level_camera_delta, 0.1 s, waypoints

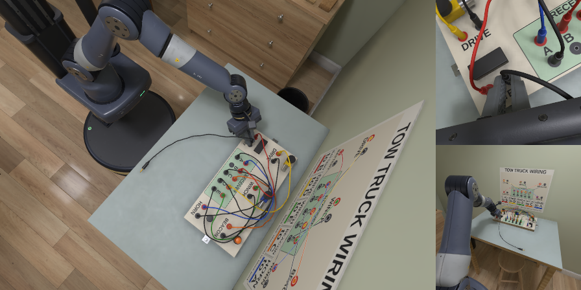R 171 777 274, 35 83 -44, -78 0 -62, 10. Base. Camera 831, 7 95 31, 100 -7 0

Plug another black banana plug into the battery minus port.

R500496500502500501490 B500500500
